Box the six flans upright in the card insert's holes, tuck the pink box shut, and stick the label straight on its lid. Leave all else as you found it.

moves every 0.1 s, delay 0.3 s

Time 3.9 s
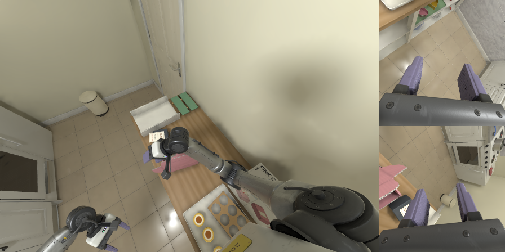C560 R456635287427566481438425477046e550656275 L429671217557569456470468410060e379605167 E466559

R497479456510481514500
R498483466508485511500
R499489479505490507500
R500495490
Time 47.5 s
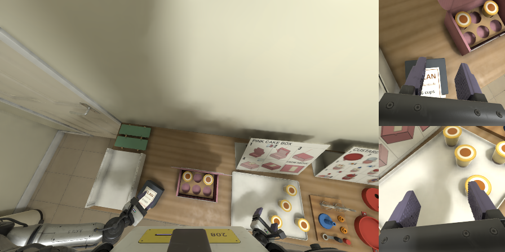C569 R609702197568552551564490424080e632616174 L450683223549570552573500431049e358606205 E500569

R518513491500504499500
R506510496
hold
hold
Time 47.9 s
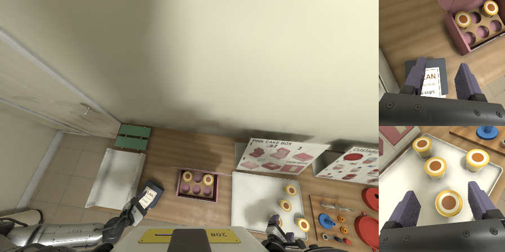C569 R627703188574552543554492416080e636610174 L450683223549570552573500431049e358606205 E500569

hold
R501509501
R502517502e493512503
R502523503
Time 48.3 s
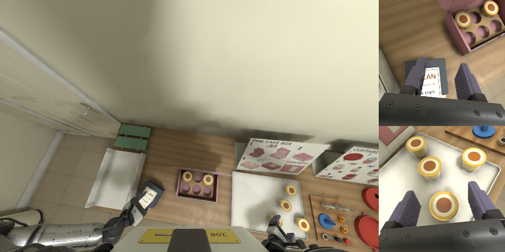C569 R629705187575551542553491416080e635611174 L450683223549570552573500432049e358606205 E500569

R502523502
R503520501
R502516501
R502509501
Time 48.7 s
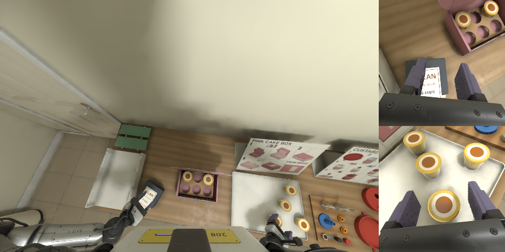C569 R629711188575551542553491416080e632615174 L450683223548570552573500432049e359607205 E500569

hold
R500500500
R500500500500500501478
hold
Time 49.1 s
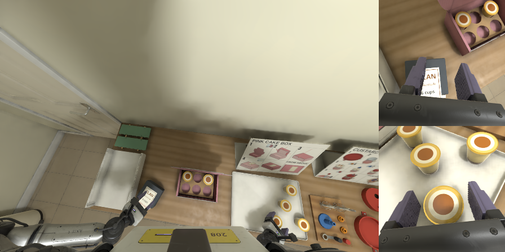C569 R630718188575551542553491416080e629620174 L450683223548570552573500432049e359607205 E500569

R500500500500500500500
hold
hold
hold
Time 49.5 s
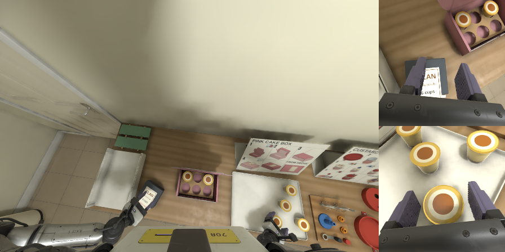C569 R630718188575552542553492416080e629620174 L450683223549570552573500432049e359607205 E500569

hold
hold
R500497500500500500493
R500486500
R500472500
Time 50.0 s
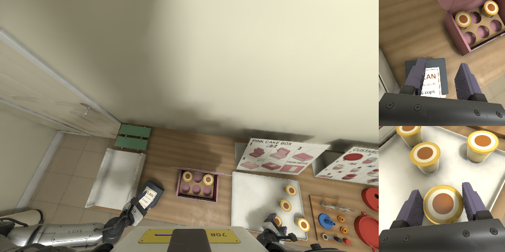C569 R630718188575551542553491416063e629620174 L450683223549570552573500432049e359607205 E500569

R496458502500498500504
R488453506500495500500
R472463513500489500500
R457478519501484499500
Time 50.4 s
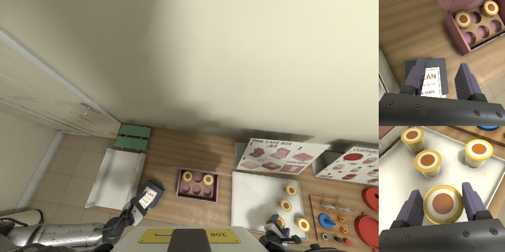C569 R630711188575552542553491416063e632616174 L450683223549570552573500431049e359607205 E500569

R447489523501481499500
R445494524501480500500
R445496523500479500500
R444497523500479500500
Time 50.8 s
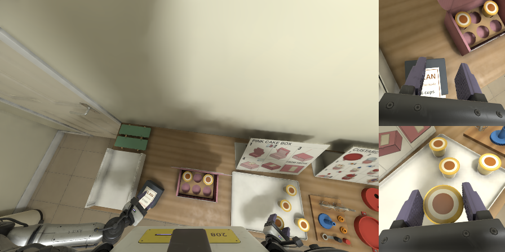C569 R617697194567551554566491426063e637609176 L450683223549570552573500432049e358607205 E500569

R444496523500479500500
R444496523501479501500e489519506
R445496523501480500500e488520508
R444497523500480500500
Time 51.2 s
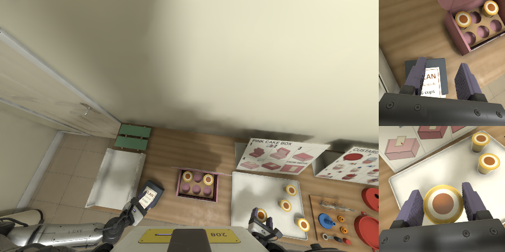C569 R594696204549551570585491447063e633616175 L450683223548570552573500432049e359607205 E500569

R444498524500479500500
R445499524500479500500
R445499526500480501500
R444500527500480501500
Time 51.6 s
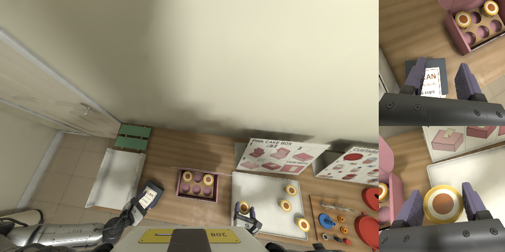C569 R572694213528551581596491473063e628624178 L450683223548571552573500432049e358607205 E500569

R445502529500480500500
R446504530500480500500e483522523
R447505531500480501500e482521527
R449505532500481501500e481520528
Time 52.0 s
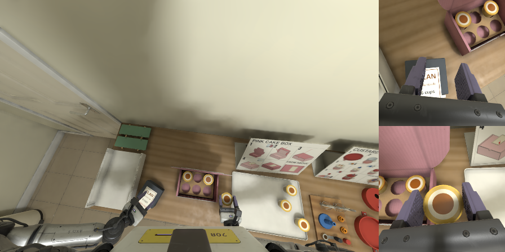C569 R549694224504551586600491501063e621632182 L450683223548570552573500432049e359607205 E500569

R450506531499481500500e480519528
R453506529500483500500e480517528
R462504523500486500500
R472503516500490500500
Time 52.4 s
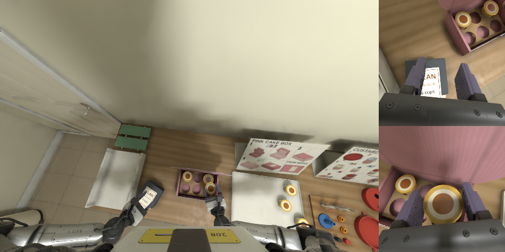C569 R528696236481551584596491527063e614640192 L450683223548570552573500432049e358607205 E500569

R486502508499494500500
R495501503
hold
hold
